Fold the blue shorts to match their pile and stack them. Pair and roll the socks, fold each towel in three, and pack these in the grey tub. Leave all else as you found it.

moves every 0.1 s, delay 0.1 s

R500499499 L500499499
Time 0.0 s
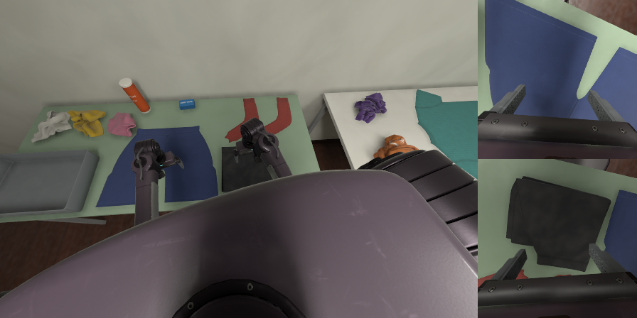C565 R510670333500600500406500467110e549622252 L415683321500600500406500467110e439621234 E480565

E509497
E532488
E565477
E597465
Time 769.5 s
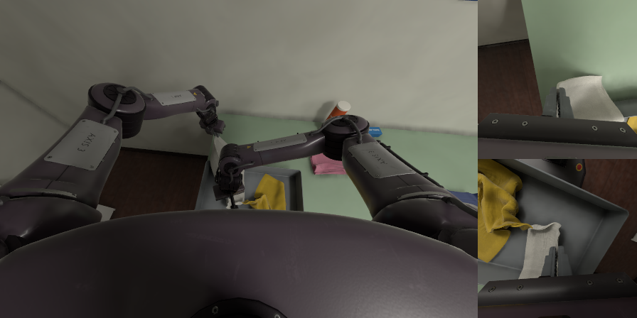C562 R486672294490600499406491468003e562579305 L470673377508599514594497466003e434562311 E500562

R501496496 L503494498501499500500
R501496496 L503494499501498500500
R501496497 L504495499
R501496497500499501500 L504495499500499501500
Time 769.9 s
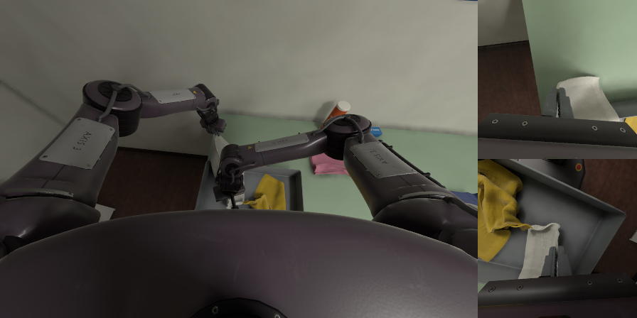C562 R487670293490600500406491467003e563578305 L472671377508598516594498467003e433561311 E500562

R502496496 L504494499501499501500
R502496496 L504494498
R502496496501500501500 L503494498
R501496496 L503494499500499500500
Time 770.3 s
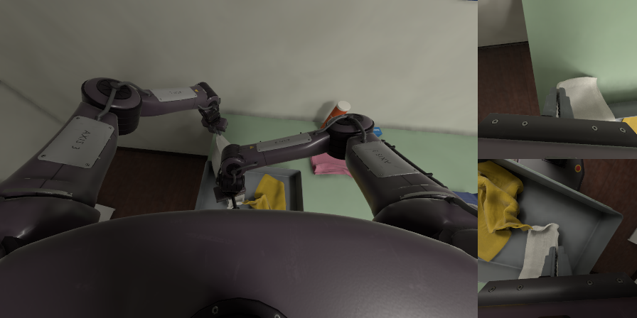C562 R487668292489599501406490466003e564578305 L473669377507598517595499468003e433560311 E500562

R501496496 L504495499
R501496497 L504495498501499501500
R501496497500499501500 L504495498
R501496497501499501500 L504495498501499500500
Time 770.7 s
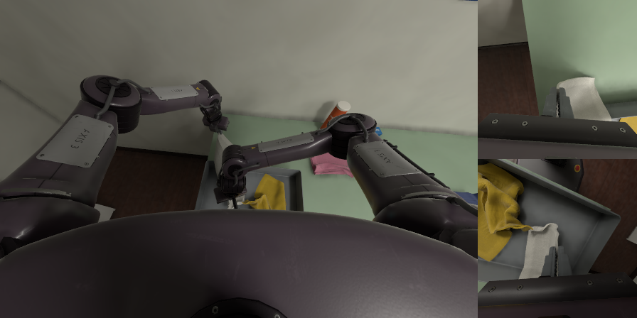C562 R487667291488599501407489466003e565578305 L475667377506598517595500469003e434559312 E500562

R502496497 L504495499
R502496497 L503495499501499500500
R501496497500500501500 L504494498
R501496496 L504494498500499500500
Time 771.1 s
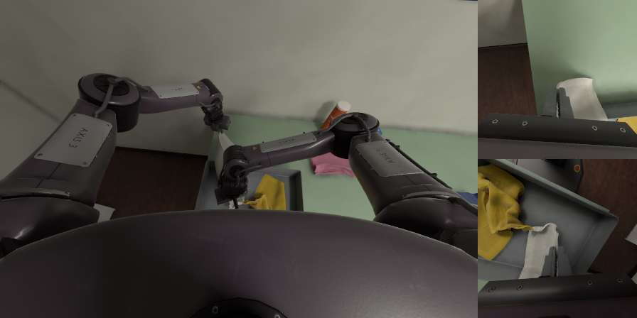C562 R488665290487599502407488466003e566577305 L476665377506598519595500470003e434558312 E500562

R502496496 L504495499500498500500
R501496497501499501500 L504495499
R501496497 L504495499501499501500
R502497496 L505495498
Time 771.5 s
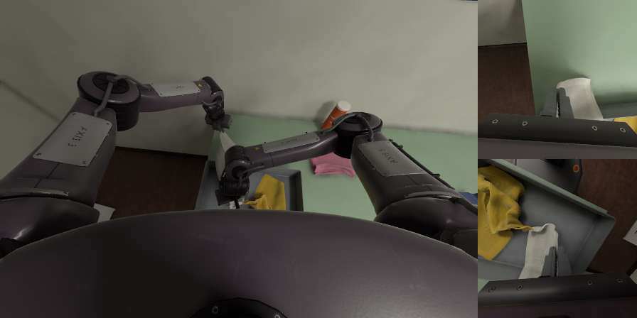C562 R488664289486599502407488465003e567577305 L478663377506598519596500472003e435557312 E500562

R502497497 L505495498501499500500
R501496497500500501500 L504495498
R501496497 L503496498
R501497497 L504496498
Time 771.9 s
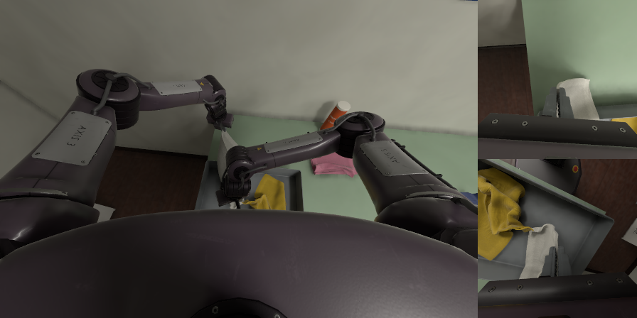C562 R489663288485599502407487465003e568576305 L480661377505598520596500473003e435556312 E500562

R502497497500500501500 L505496498501499500500
R502496496 L505495498
R501496496501500501500e502495501 L504495498
R501497497 L504495499500499500500
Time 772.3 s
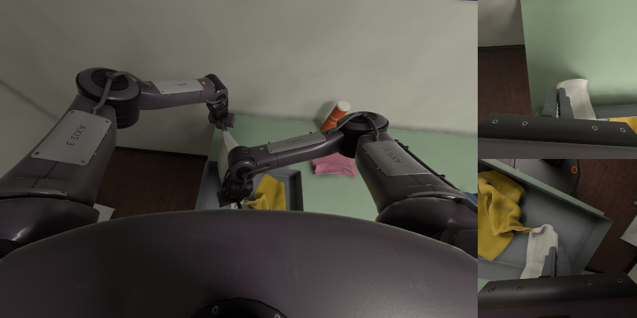C562 R489662287484599503407486465003e569576305 L482660377505598521596500474003e435556312 E500562

R501497497 L504496499
R502497496500500501500 L505496498501499500500
R502497496 L505495498
R502497497 L504495498501499500500
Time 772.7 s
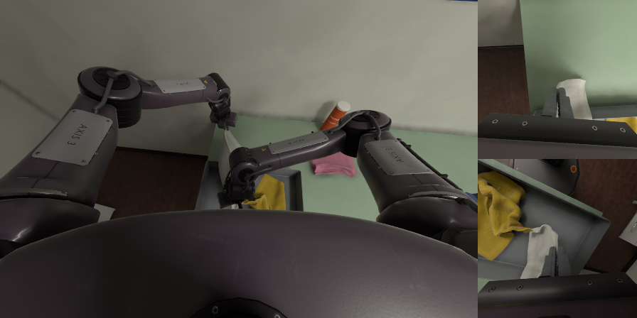C562 R490661286483598503408485465003e570575305 L484659377505598521597500475003e436555312 E500562

R502497497 L504496498
R502496497500500501500 L504496498
R502496497 L505496498500499500500
R502497497 L505496498
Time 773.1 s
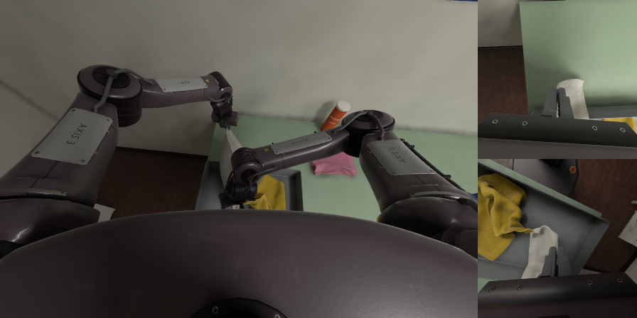C562 R491659285482598503408484465003e572575305 L486657377505597522597500476003e437554312 E500562

R502497497501499501500 L505496498501499500500
R501497497 L504496499
R502497496500500501500 L504496498
R502497497 L505496498
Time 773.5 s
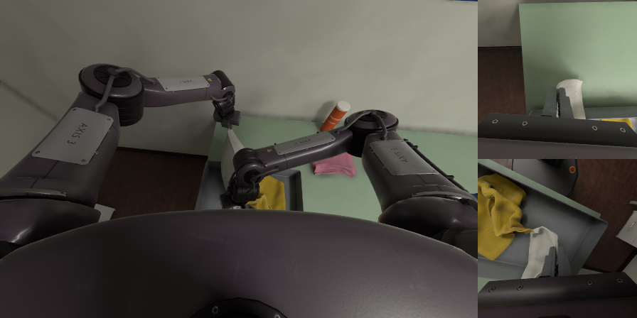C562 R492658284481598503408483464003e573575305 L488656377505597523597501477003e438554312 E500562

R502497497500500501500 L505496498
R502497497 L505496498501499500500
R502497497500500501500 L505496498
R501497497 L504497498
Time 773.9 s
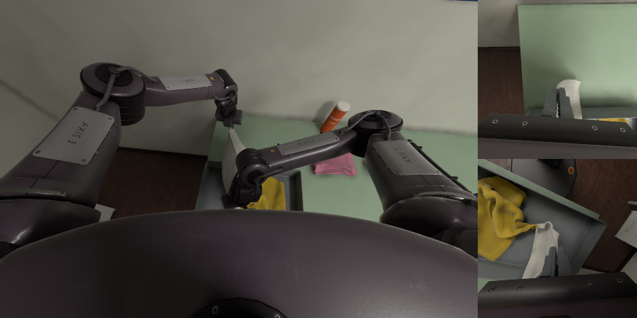C562 R493657284479598503408482464003e575574304 L490655376505597523597501477003e439553313 E500562

R501498497501500501500 L504497499500499500500
R502498497 L505496498
R502497496500500501500 L505496498501499500500
R502497497 L504496498
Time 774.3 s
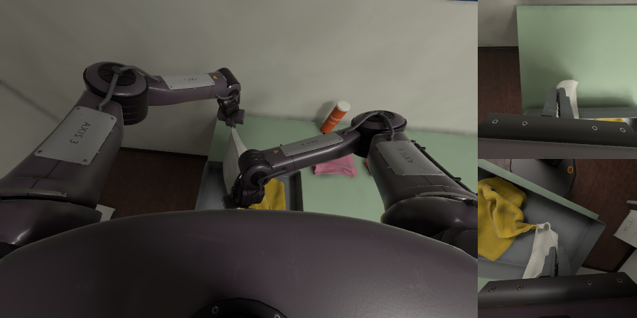C562 R493656283478598504409481464003e577574304 L492654376505597524598501478003e441553313 E500562

R502497497500500501500 L504497498
R501497497 L504497498
R501498497500500501500 L505496498
R502498497 L505496498501499499500
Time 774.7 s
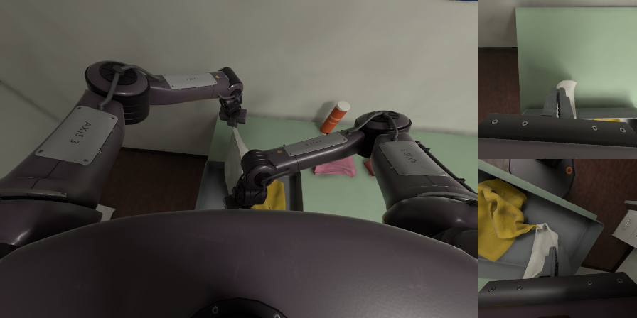C562 R494655282477597504409480464003e578574303 L494653376505597524598501478003e442553313 E500562

R503497497500500501500 L505497498
R502497497 L505497498
R502498497 L505496498
R502498497501500501500 L504496499500499500500
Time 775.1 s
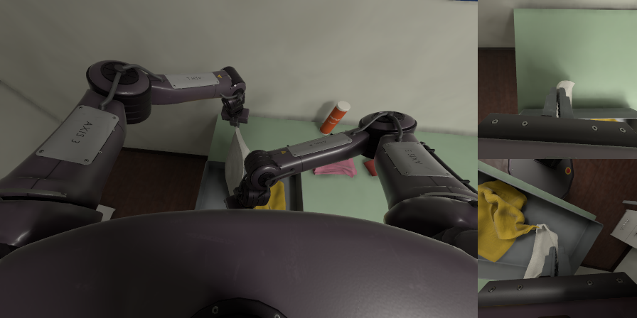C562 R495655281476597504409479464003e580574303 L497651376505597525598500479003e443553313 E500562

R502498497 L504497499
R502498497500500501500 L505497498
R502498497 L505497497501499500500
R502497497500500501500 L504497498
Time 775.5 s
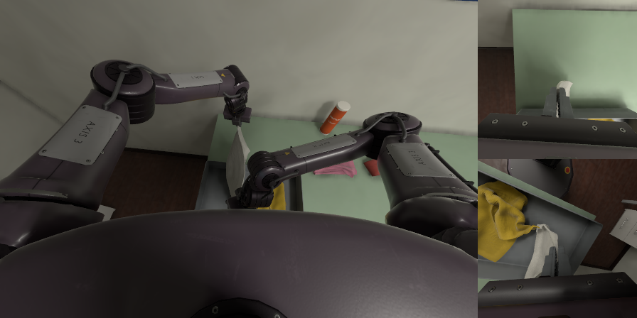C562 R496654280475597504409478464003e582573302 L499650376505597525598500480003e445552313 E500562

L504497498
R501498498500500501500 L504497498
R502498497 L504497498
R503498497500500501500 L505497498
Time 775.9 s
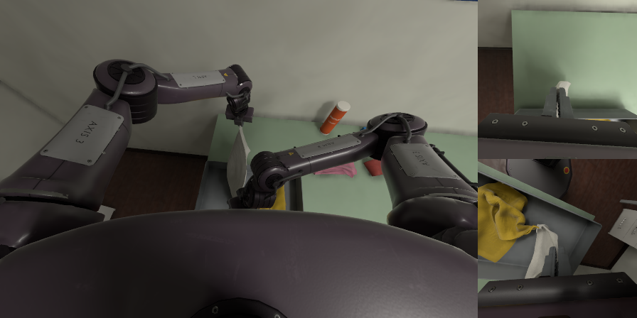C562 R497653280473596504410477464003e584573301 L501650376505597526598500481003e446552313 E500562

R502498497 L505497498501499500500
R502498497500500501500 L505497498
R502498497 L505497498
R502498497500500501500 L504498498
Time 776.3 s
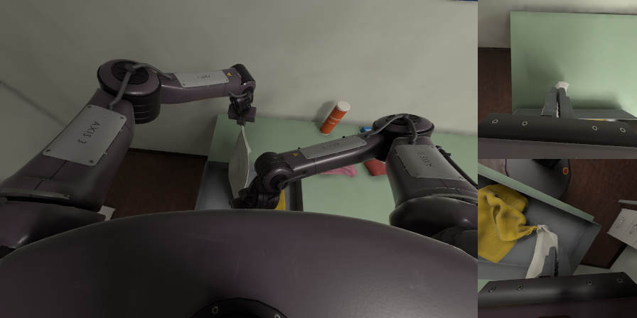C562 R498652279472596504410475464003e587573300 L504649375505596526598500481003e448552313 E500562

R501498498 L504498497
R501498498500500501500 L504497497
R502498497 L505497498
R502498497500500501500 L505497498501499500500
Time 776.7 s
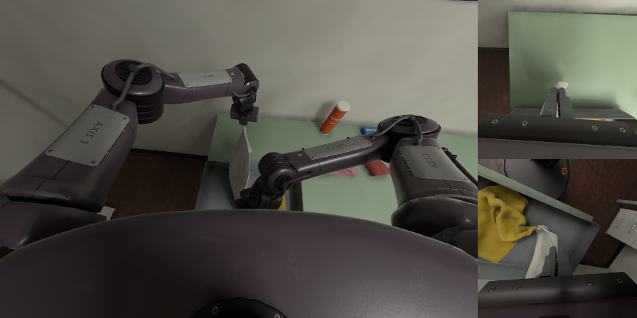C562 R499652279471596504410474464003e589573299 L506648375505596526598500481003e450552312 E500562

R502498497 L505498497
R501498497500500501500 L503498498
R500499498
hold
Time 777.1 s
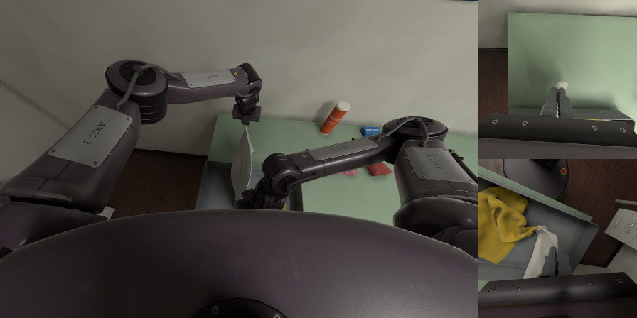C562 R500651278469595504411473464003e591572298 L508648375504596527598501482003e451552312 E500562

L499499499
hold
L499499498
hold
R498500498
hold
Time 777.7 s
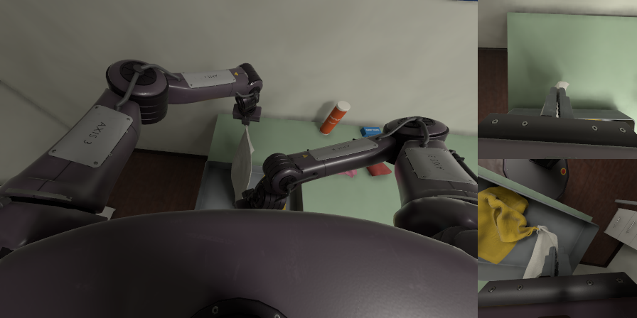C562 R500651278469595504411473464003e591572298 L508648375504596527598501482003e451552312 E500562

hold
hold
hold
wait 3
R500492499498500499500 L500492500501500499500
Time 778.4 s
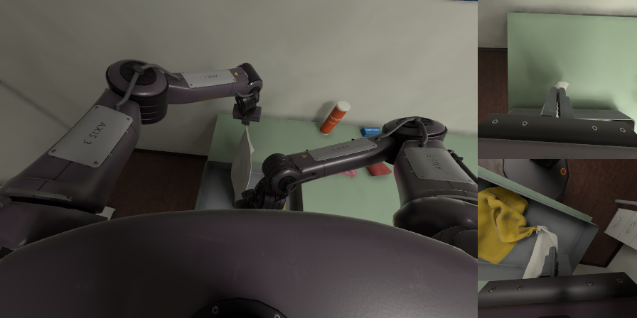C562 R500652278469595504411473464003e591573298 L508648375504596527598501482003e451552312 E500562

R500483499495500499500e498486506 L501483501503500499500
R501475500492499498500 L503476502504500499500
R503472499490499498500 L506473502504500499500
R505473499490500498500 L509474503504500499500
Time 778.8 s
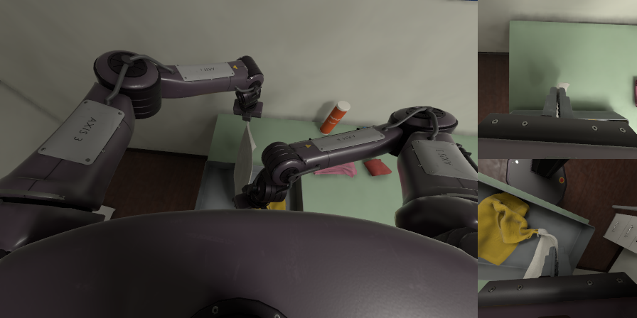C562 R501642278472596493410471467003e591565300 L510638376506595532598500482003e449547312 E500562

R507476499491500497500 L511477502504500499500
R509479499492499498500 L514481502504500499500
R511482498492499498500 L516483502504500499500
R516485497493499498500 L519485501503500499500
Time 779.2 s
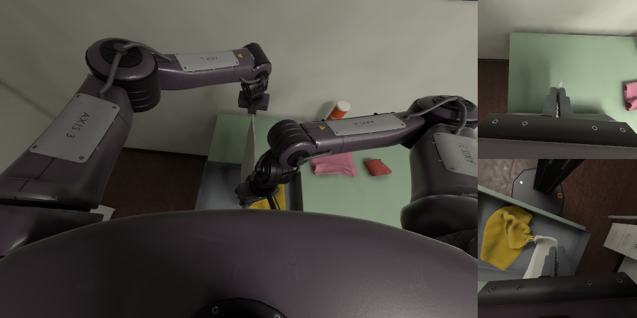C562 R505633278475595481409470470003e594560300 L516630378507592537598500482003e452543312 E500562

R520487498494499498500e517481491 L523486500503500499500
R524489497495500498500e519476489 L527488500503500500500
R525490496495500498500e521484485 L529490500503500500500
R521493496496499499500e517493487 L524493499
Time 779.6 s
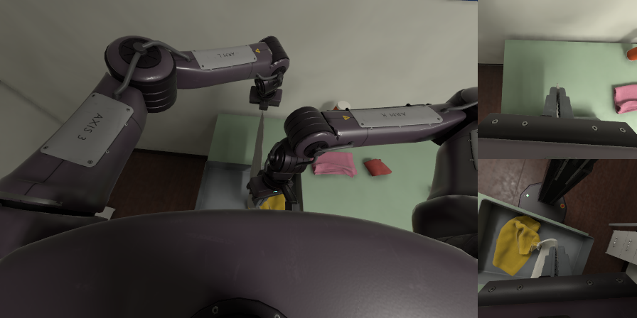C562 R516628277478594473409470472003e603552294 L528625379508591541598500481003e463543310 E500562

R514497498498499499500 L516496499
R506499498 L506498499501499499500
R500499499
L497499499
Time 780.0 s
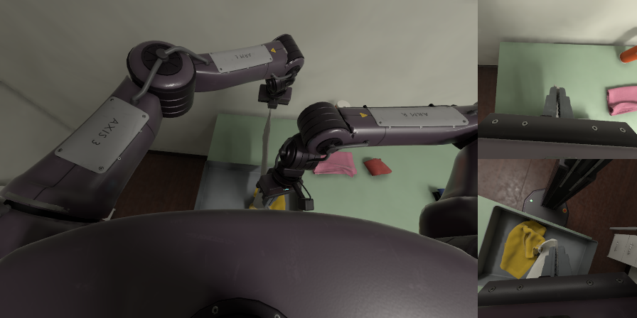C562 R519626277479593471409470472003e605551292 L532624379508591542598500482003e466543308 E500562

hold
hold
hold
hold
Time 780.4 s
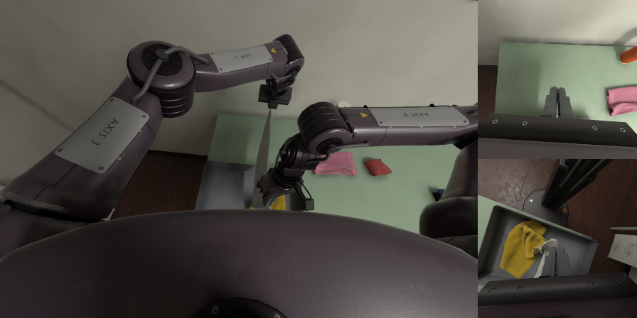C562 R520626277479593471409471472003e606551291 L533624379508590542598499482003e467543308 E500562

hold
hold
hold
hold
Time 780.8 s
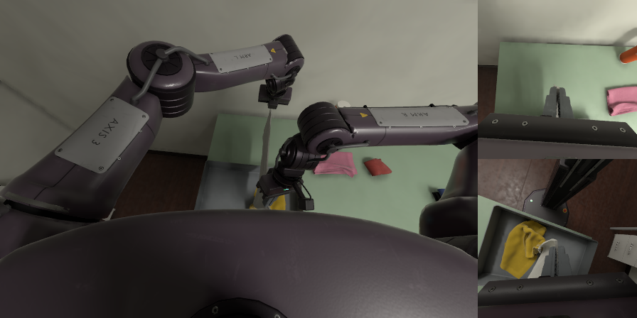C562 R520626277479593471409471472003e606551291 L532624379508590542598499482003e467543308 E500562

hold
hold
hold
hold
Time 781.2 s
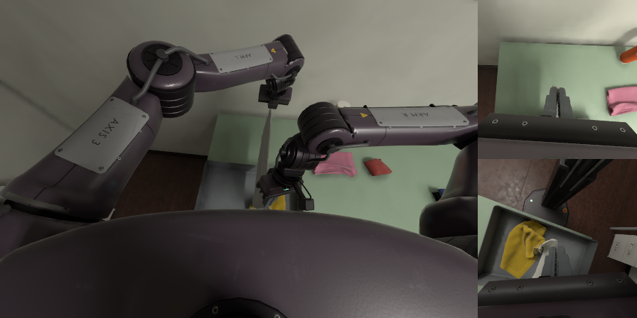C562 R520626277479593471409471472003e606551291 L533624379508590542598499482003e467543308 E500562

hold
hold
hold
hold
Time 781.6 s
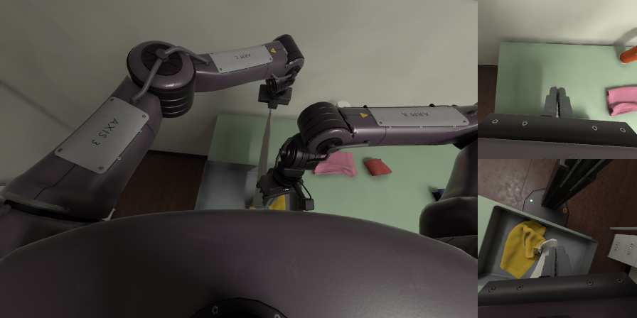C562 R520626277479593471409471472003e606551291 L533624379508590542598499482003e467543308 E500562

hold
hold
hold
hold
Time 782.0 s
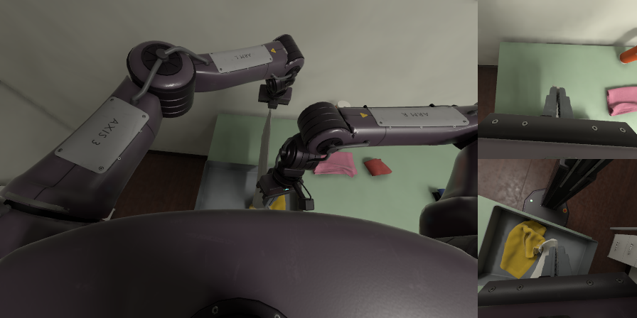C562 R520626277479593471409471472003e606551291 L532624379508590542598499482003e467543308 E500562

hold
hold
hold
hold
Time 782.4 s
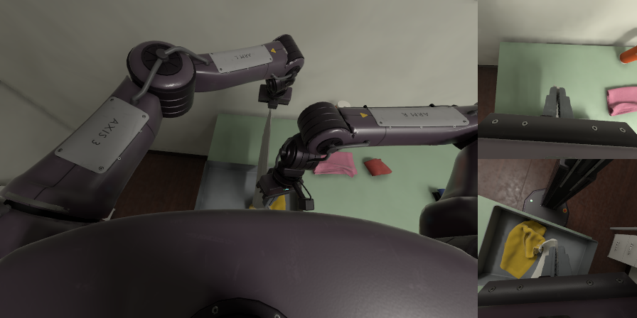C562 R520626277479593471409471472003e606551291 L533624379508590542598499482003e467543308 E500562

hold
hold
hold
hold
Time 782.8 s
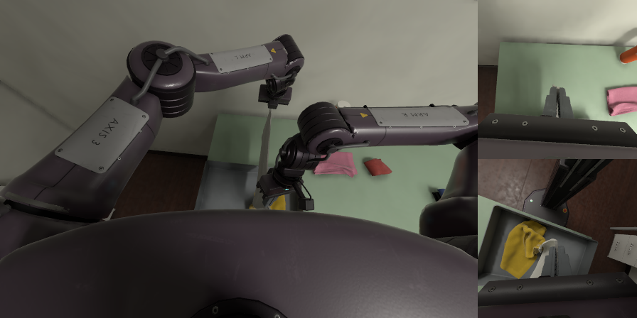C562 R520626277479593471409471472003e606551291 L533624379508590542598499482003e467543308 E500562

hold
hold
hold
hold
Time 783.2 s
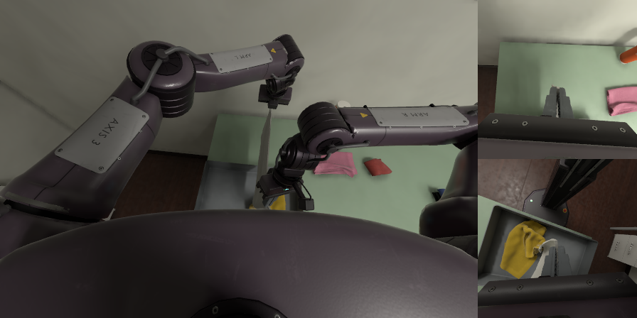C562 R520626277479593471409471472003e606551291 L533624379508590542598499482003e467543308 E500562

hold
hold
hold
hold
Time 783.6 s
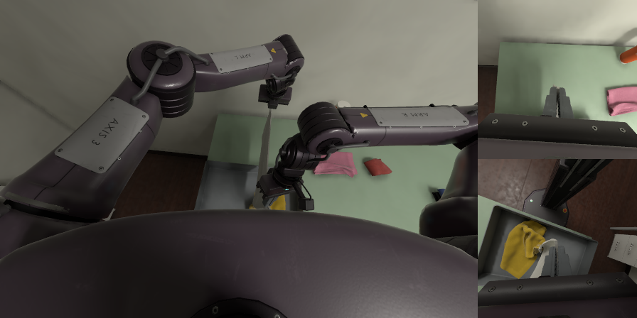C562 R520626277479593471409471472003e606551291 L533624379508590542598499482003e467543308 E500562

hold
hold
hold
R497500499 L493499499500500500500
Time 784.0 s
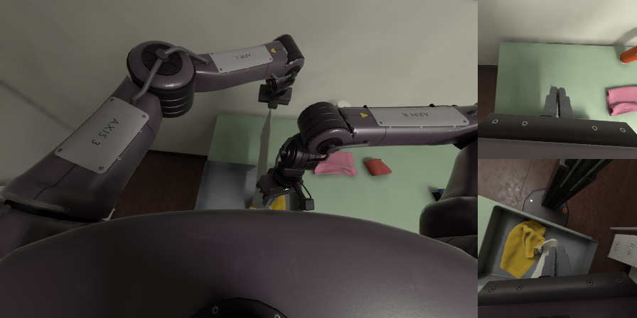C562 R520626277479593471409471472003e606551291 L533624379508590542598499482003e467543308 E500562

R495500500 L487499499
R492501500 L481500500500500500500
R490501500 L477501501499500501500
R490501501 L476500501
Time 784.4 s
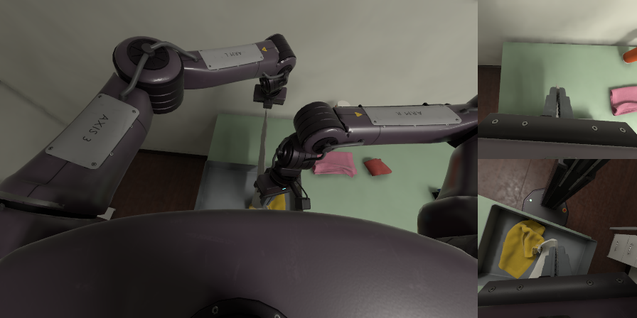C562 R517627278479593471409471472003e603551294 L526624379508591541598500482003e460542310 E500562

R492501501500501500500 L477500501499500500500
R494501500 L482500500e490497503
R495500500 L488500499
R497500500501500500500 L494499498
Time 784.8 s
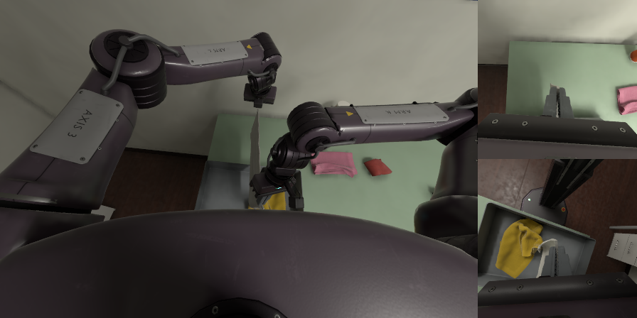C562 R515628278479593471409471472003e602552295 L519625380508591540598500481003e454541311 E500562

hold
L499499498
R499499498
hold
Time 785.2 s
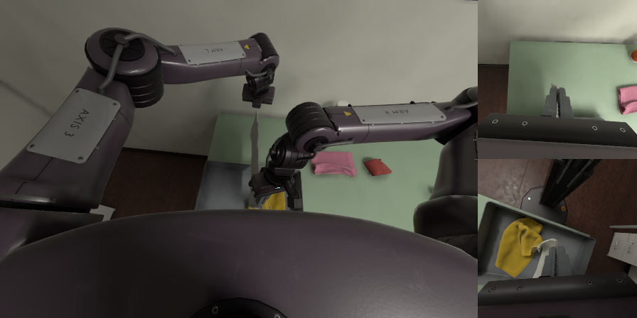C562 R514628279479594472409471472003e601552296 L518625380508591540598500481003e453541312 E500562

hold
hold
R499502499 L498502499
R499509499e500508500 L498508499e504511499
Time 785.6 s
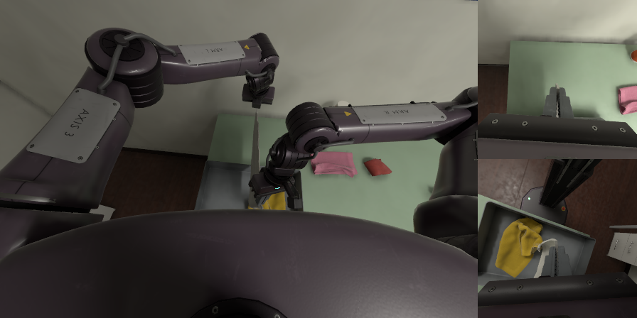C562 R514628279479594472409471472003e601552296 L518625380508591540598500481003e453541312 E500562

R499516499e500517500 L499516498e504519499
R499522499e500523500 L499522498e504525500
R499526499e499525500 L499525499500500500500e504528500
R499525498e499524500 L499524499e504526500
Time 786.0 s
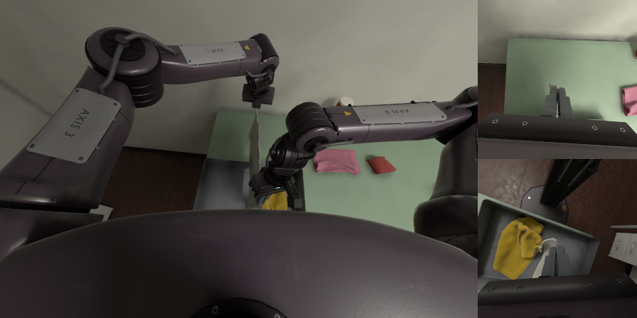C562 R515629279479594472409471472003e601553296 L518626380507591540598500481003e454541312 E500562

R498519498e499519500 L498519499e503520499
R499520498e500520500 L498519498e503522500
R499519498e500521500 L498519498e503523500
R499519499e500520500 L498519499e503523500
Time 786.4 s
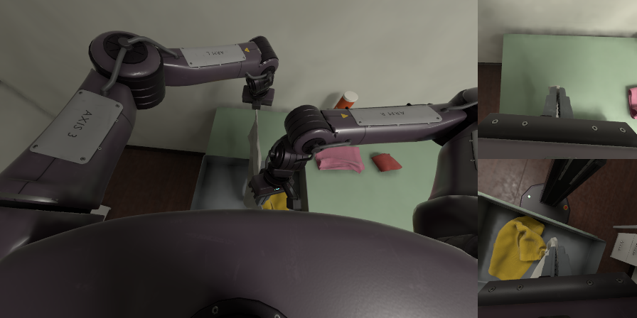C562 R514630279479594472409471472003e601553296 L518627380507591540598500481003e454542312 E500562

R499519500e500520500 L499519499e503522500
R499518499e500518500 L499517498e503520500
R499513499e500515500 L499512498e503517499
R499506498e500510500 L498505498e501510499
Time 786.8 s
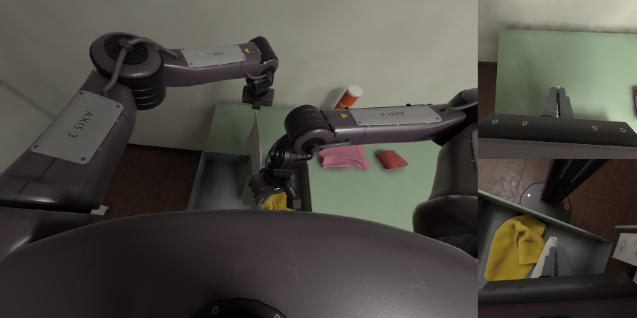C562 R514629279479594472409471472003e601552296 L518626380507591540598500481003e454541312 E500562

Le503505500
L499498499
hold
R499500499
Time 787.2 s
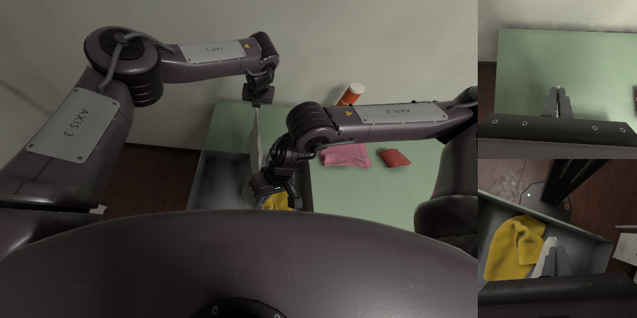C562 R515628279479594472409471472003e601552296 L518625380507591540598500481003e454540312 E500562

hold
hold
hold
hold
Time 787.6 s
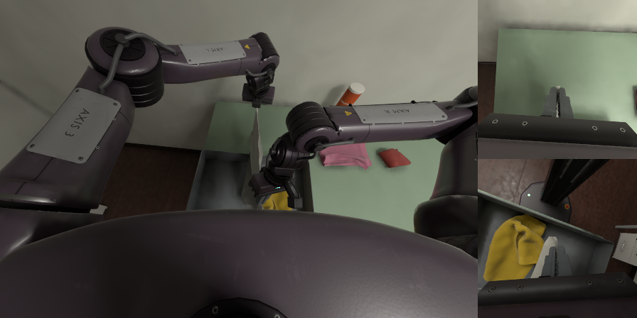C562 R514628279479594472409471472003e601552296 L518625380507591540598500481003e454540312 E500562

hold
hold
hold
hold
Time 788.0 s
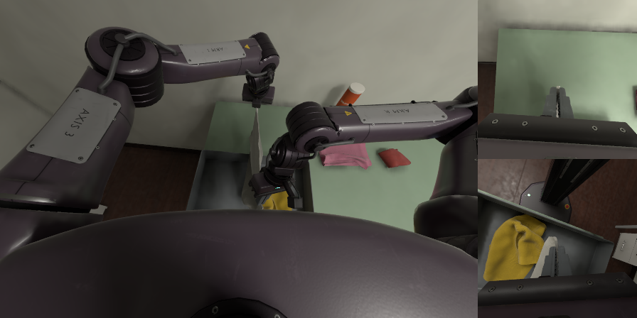C562 R514628279479594472409471472003e601552296 L518625380507591540598500481003e454540312 E500562

hold
R495504501501500499500 L494503498
R490508503 L488508498499500499500
R484512505502499498500 L482513497499501498500
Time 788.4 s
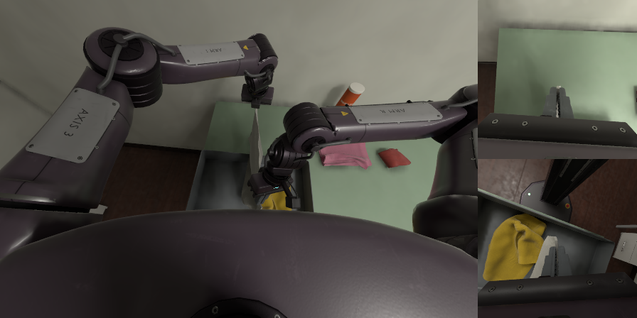C562 R512629280479594473408472472003e598553298 L516626380508592539598500481003e451541312 E500562

R481515507503499498500 L479516497498501498500
R480517507503500498500 L478518497498501498500
R481517506503500498500 L479518497498501498500
R481516506504499498500 L480517496498501497500
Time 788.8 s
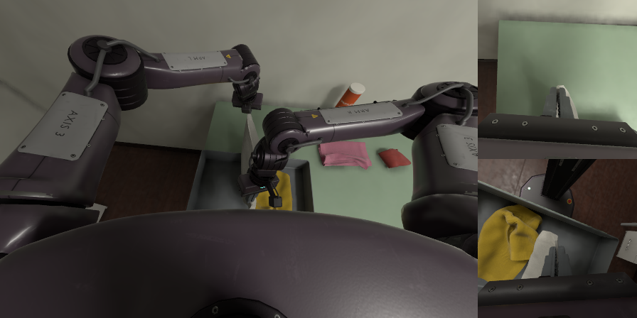C562 R505637283483596476408476470003e588556304 L507634379511592537598496480003e442544313 E500562

R481516507504499498500 L479517496498501497500
R480516507503500498500 L479517496498501497500
R480517507503500498500 L480517496
R481517507503500498500 L480517497498501497500
